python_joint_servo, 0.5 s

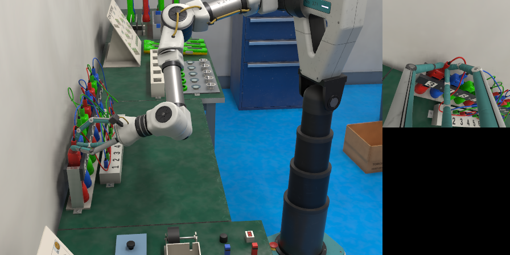R joints 82 9 -126 77 26 -91 -150, 782 -115 193, 76 -56 -34, -53 -83 17, 5, tips 0 -13 198, 3 6 196, -3 5 197. Torso joints 447. Base. Camera 1041 1111 863, -41 -79 -45, -89 46 0
arm.servo_j([1.438, 0.152, -2.196, 1.349, 0.457, -1.584, -2.612])
arm.gripper.move(0.005)
arm.move_thumb(0.000, -0.013, 0.198)
arm.move_index(0.003, 0.006, 0.196)
arm.move_middle(-0.003, 0.005, 0.197)
torso.move(0.447)
base.move(0.000, 0.000, 0.000)

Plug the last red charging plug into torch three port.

arm.servo_j([1.441, 0.155, -2.194, 1.354, 0.466, -1.583, -2.620])
arm.gripper.move(0.000)
arm.move_thumb(0.000, -0.009, 0.196)
arm.move_index(0.000, 0.003, 0.194)
arm.move_middle(0.001, 0.003, 0.195)
